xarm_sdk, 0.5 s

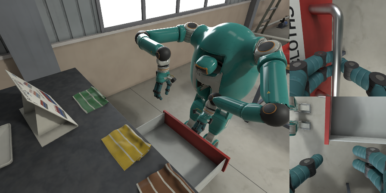R 415 -62 960, 3 5 -100, 99 14 4, 45, tips 0 -31 146, 12 30 147, -12 30 147. L 337 140 751, 50 0 -87, -87 0 -50, 0, tips 0 5 143, 12 -5 144, -12 -4 144. Base. Camera 939 517 1513, -46 -67 -59, -81 59 -4
right.set_servo_cartesian([415.3, -62.3, 960.1, 178.0, -2.9, 98.3])
right.set_gripper_position(302)
right.move_thumb(0.0, -31.4, 145.6)
right.move_index(11.5, 30.4, 146.6)
right.move_middle(-11.5, 30.5, 146.6)
left.set_servo_cartesian([337.4, 140.4, 750.8, -150.2, -0.1, -90.1])
left.set_gripper_position(0)
left.move_thumb(0.0, 5.0, 142.6)
left.move_index(11.5, -5.0, 144.2)
left.move_middle(-11.5, -4.3, 144.1)
base.move(0.0, 0.0, 0.0)

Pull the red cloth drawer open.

right.set_servo_cartesian([414.3, -62.3, 959.9, 178.0, -2.9, 98.3])
right.move_thumb(0.0, -32.2, 144.9)
right.move_index(11.5, 30.3, 146.7)
right.move_middle(-11.5, 30.3, 146.7)
left.set_servo_cartesian([321.1, 139.4, 756.6, -150.0, -0.3, -90.2])
left.move_thumb(0.0, -17.1, 129.6)
left.move_index(11.5, 13.0, 135.2)
left.move_middle(-11.5, 11.1, 135.9)
base.move(0.1, 0.0, 0.0)
